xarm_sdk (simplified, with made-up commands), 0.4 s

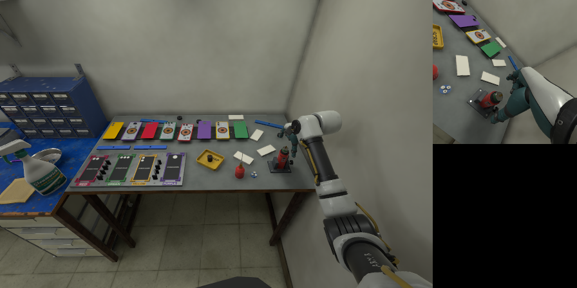R 568 -435 148, 4 -2 -100, 100 0 4, 68, tips 15 -10 124, 15 103 125, 6 43 75, -10 40 66, -21 39 59. Base. Head -13 42. Camera 84 -24 682, 71 -16 -69, -22 -98 0
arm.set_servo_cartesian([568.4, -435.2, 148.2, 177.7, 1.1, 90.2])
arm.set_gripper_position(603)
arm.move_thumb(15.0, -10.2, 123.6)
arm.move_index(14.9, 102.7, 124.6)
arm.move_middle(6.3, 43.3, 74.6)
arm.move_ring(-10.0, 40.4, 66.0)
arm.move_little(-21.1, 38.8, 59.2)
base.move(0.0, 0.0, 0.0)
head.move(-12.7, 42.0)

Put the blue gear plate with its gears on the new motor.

arm.set_servo_cartesian([558.7, -367.1, 155.1, 178.4, 0.4, 90.2])
arm.set_gripper_position(365)
arm.move_thumb(15.1, 8.0, 117.0)
arm.move_index(14.8, 83.0, 113.8)
arm.move_middle(5.9, 43.7, 75.2)
arm.move_ring(-10.0, 40.4, 65.3)
arm.move_little(-20.8, 38.8, 59.3)
